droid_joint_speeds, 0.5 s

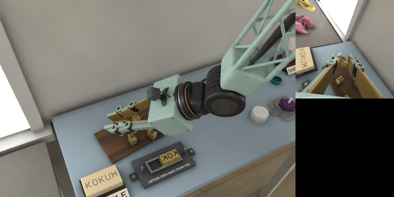R joints -29 46 117 -24 -36 -4, 800 527 103, 53 57 -62, 81 -57 17, 25. Torso joints 186. Camera 336 671 717, 60 -32 -73, -45 -89 3

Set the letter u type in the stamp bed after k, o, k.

[0.28, -0.03, 0.15, -1.19, -0.30, 0.27, 0.91, 0.000]
